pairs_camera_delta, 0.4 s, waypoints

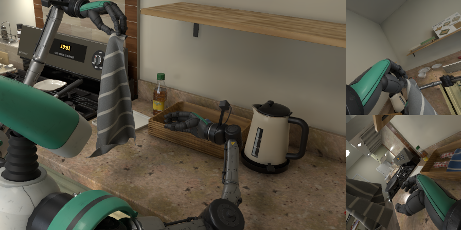R -14 23 1201, -100 5 -2, -4 -41 91, 45, tips 15 17 125, 21 77 126, 4 76 126, -12 77 122, -27 79 109. L -161 -230 1042, 52 85 -6, -74 49 45, 0, tips 14 -46 121, 22 -58 125, 4 -55 123, -13 -53 122, -27 -55 110. Base. Camera 1638, 4 -91 -42

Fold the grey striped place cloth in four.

R: position x=+0 y=+1 z=-1 rotation rx=+0.0 ry=+0.9 rz=+0.2 thumb thumb_x=+0 thumb_y=+0 thumb_z=+0 index index_x=+0 index_y=+0 index_z=+0 middle middle_x=+0 middle_y=+0 middle_z=+0 ring ring_x=+0 ring_y=+0 ring_z=+0 little little_x=+0 little_y=+0 little_z=+0 | L: position x=-1 y=-1 z=+0 thumb thumb_x=+3 thumb_y=-11 thumb_z=-5 index index_x=-1 index_y=+10 index_z=-4 middle middle_x=+0 middle_y=+1 middle_z=+0 ring ring_x=+0 ring_y=-1 ring_z=+0 little little_x=+0 little_y=-1 little_z=+0 | base forward=+0 left=+0 turn_left=+0.0
